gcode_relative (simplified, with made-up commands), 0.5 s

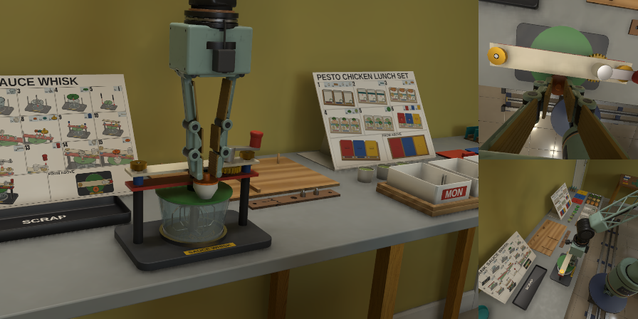R 252 -551 1031, 0 0 -100, -100 0 0, 24. Base. Camera 651 259 1303, -48 -83 -28, -87 48 6

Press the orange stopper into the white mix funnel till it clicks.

G91 G1 X-6.1 Y12.8 Z87.0 A0.0 B0.0 C0.0 S61.4
